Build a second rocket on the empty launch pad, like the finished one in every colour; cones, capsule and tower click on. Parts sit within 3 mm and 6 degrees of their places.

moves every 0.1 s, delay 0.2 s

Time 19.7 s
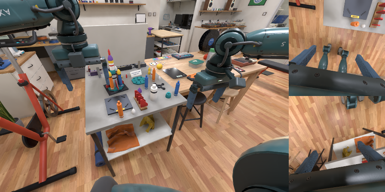C538 R554568329500600501405500470110e614506283 L451549331500600501595500530110e403506274

hold
B501499501
B502496504
B504492509
B507488514
B510484518
B512481521
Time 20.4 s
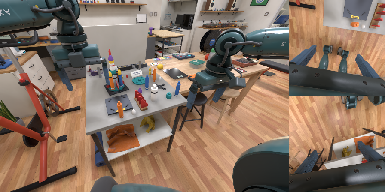C538 R554568329500600501405500470110e614506285 L451549331500600501595500530110e404506274

B514478525
B515475529
B517472532
B519470534
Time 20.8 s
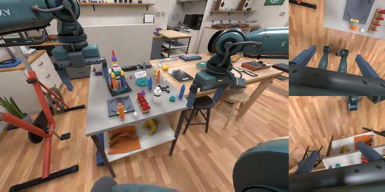C538 R554568329500600501405500470110e615506286 L451549331500600501595500530110e404506274

B520468537
B521466539
B522465541
B523464542
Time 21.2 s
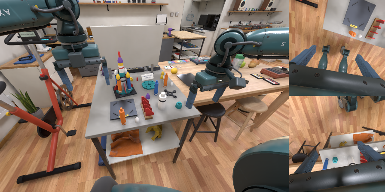C538 R554568329500600501405500470110e614506283 L451549331500600501595500530110e403506274

B524463542
B524463542
B523464542
B522465541
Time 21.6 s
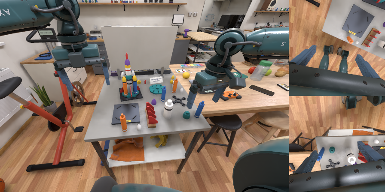C538 R554568329500600501405500470110e614506283 L451549331500600501595500530110e403506274

B522466540
B521467538
B520468536
B518470534
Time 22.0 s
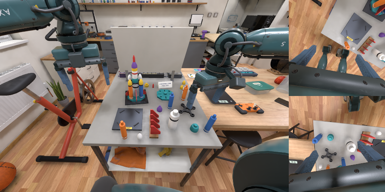C538 R554568329500600501405500470110e615506286 L451549331500600501595500530110e404506274

B516473531
B515476528
B513479524
B511483520
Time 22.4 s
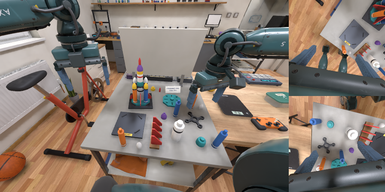C538 R554568329500600501405500470110e614506285 L451549331500600501595500530110e404506274

B508486516
B506490512
B504493507
hold
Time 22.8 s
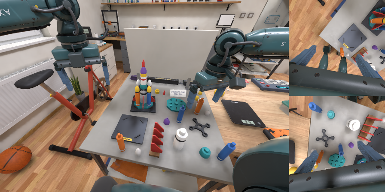C538 R554568329500600501405500470110e614506284 L451549331500600501595500530110e403506274

hold
hold
hold
hold
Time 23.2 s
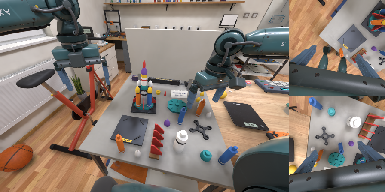C538 R554568329500600501405500470110e614506283 L451549331500600501595500530110e403506274

hold
R501500500
R503500501500502500500
R505500503501504501500
R508499505501506502500e505504494
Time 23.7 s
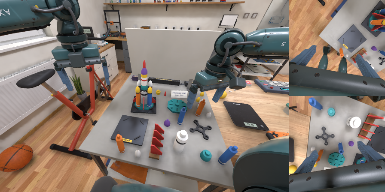C538 R555568329500600501405500470110e615507283 L451549331500600501595500530110e403506274

R511500506501508502500e506505493
R514500507501511502500e507508492
R516501508500512503500e509511491
R517503508500513504500e510514491
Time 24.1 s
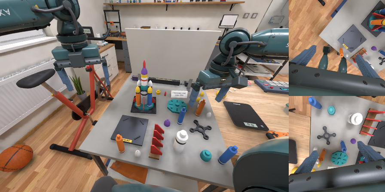C538 R558568331498600502402498479110e617509281 L451549331500600501595500530110e403506274

R518504509500515504500e510516491
R518506509500515505500e510519491
R517509509499516505500
R516511509499516505500
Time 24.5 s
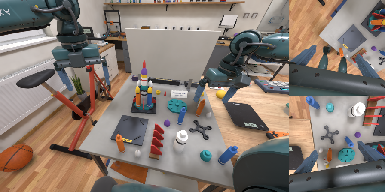C538 R566569335492600504400492499110e621515277 L451549331500600501595500530110e403506274

R513513509498516506500e507526497
R510515509497515506500e505529501
R506518510496514506500e503530504
R501519510496513505500e500527509
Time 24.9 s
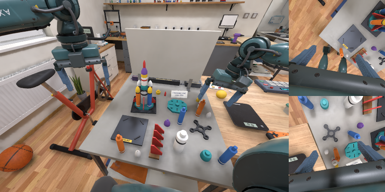C538 R573574339484599505404483524110e624525274 L451549331500600501595500530110e403506274

R496519511495512504500
R492519512495510504500e495525515
R489519513495509503500e493523518
R485516514495508501500e491517520
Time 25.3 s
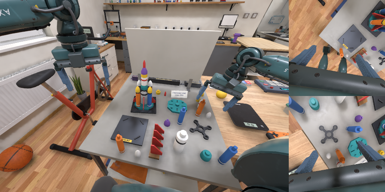C538 R573583344476597501414478546110e624540280 L451549331500600501595500530110e403505274

R482513515496507500500e488513523
R481511515496506498500e486510524
R482509515497504497500e485506524
R482506515498504496500e484502524
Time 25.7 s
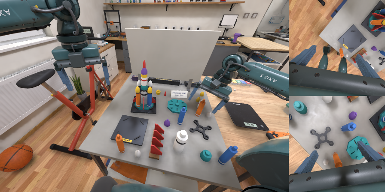C538 R567590350474596497421480558110e618546289 L451549331500600501595500530110e403505274

R482503515499504495500e483499524
R484500515500503494500e485495520
R487498514500503493500e485492519
R489496514501503493500e485491518
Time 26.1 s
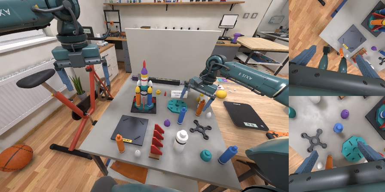C538 R560592356479598495423487562110e613547297 L451549331500600501595500530110e403506274

R491494514502503493500e486489516
R493494512502503493500e488488513
R495493511502502494500e489489511
R496493509502502495500e491490509
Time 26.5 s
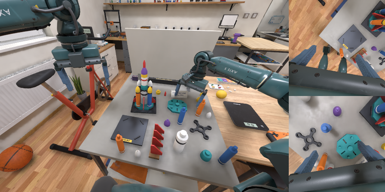C538 R554591362489599497425494566110e606543305 L451549331500600501595500530110e403506274

R497494508502502495500e493492507
R498495506502502496500e493495505
R499497504e496496503
R500498502501500499500
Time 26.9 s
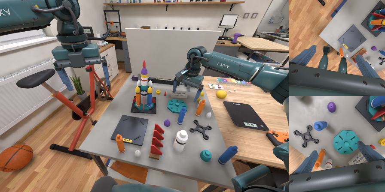C538 R552588367498600500427499569110e601538310 L451549331500600501595500530110e403506274

R500499501
hold
hold
R500501501500500500460 L498500500
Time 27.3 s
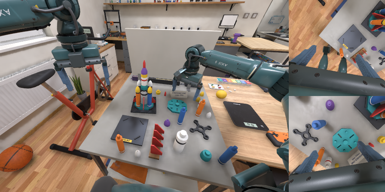C538 R552587368500600501428499569110e601537310 L451549331500600501595500530110e403506274

R500508504500500500460 L490498497
R500517509500500500460 L480496495
R499526514500500500460 L469494492
R498533519500500500460 L460493489
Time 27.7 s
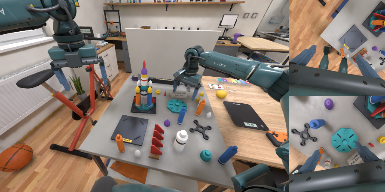C538 R552591370500600501428499569088e599539311 L447548330500600501595500530110e400506271

R499534520500501500465 L454492488
R499532518 L452492488
R499526514 L454492489e479501476
R499518510 L459493490e484500479
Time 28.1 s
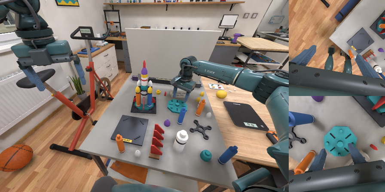C538 R552603377500600500428500570056e595542315 L430546325500600501595499530110e392507264

R500509505 L468494492
L478496494
L489498497
hold
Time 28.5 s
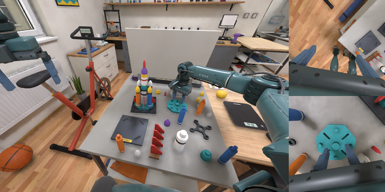C538 R552610381500600501428500570044e591546317 L414543321500600501595500530110e384508255

hold
hold
R501507499
R502514498
R502516499
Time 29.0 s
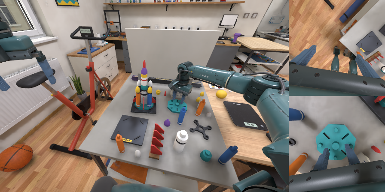C538 R552610381500600501428499570044e591546317 L412542320500600501595500530110e383508254

R501514500500500501500
R500508500
hold
R500500500
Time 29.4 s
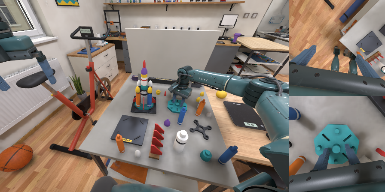C538 R552616380500600501428499570044e591548317 L412542320500600501595500530110e383508254

R500500500500500500460
R500500500500500500460
R500500500500500500462
hold
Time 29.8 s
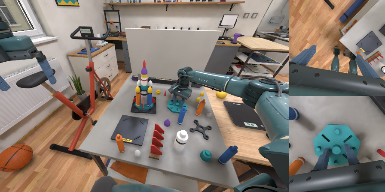C538 R552616380499600501428499570033e591548317 L412542321500600501595500530110e383508254

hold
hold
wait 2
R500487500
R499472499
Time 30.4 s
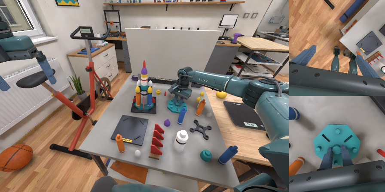C538 R552616380499600501428499570023e591548317 L412542321500600501595500530110e383508254

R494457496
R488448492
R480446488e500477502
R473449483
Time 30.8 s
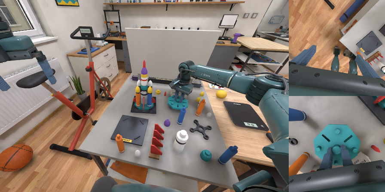C538 R550602379499600501428499570023e592542316 L412542320500600501595500530110e383508254

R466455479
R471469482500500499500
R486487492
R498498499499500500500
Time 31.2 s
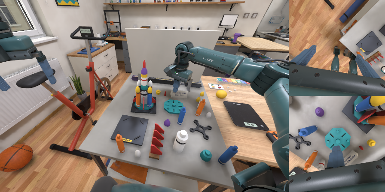C538 R540583372499600501428498570000e591535317 L412542321500600501595500530110e383508254

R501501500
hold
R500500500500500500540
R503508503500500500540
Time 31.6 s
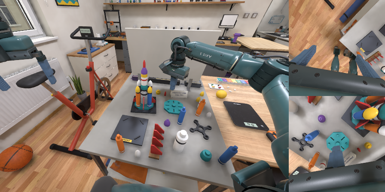C538 R536579370500600501428499570000e589534318 L412542320500600501595500530110e383508254

R507520505500499500540
R511533508500498500534
R513542511500498500500
R514546512500498500500
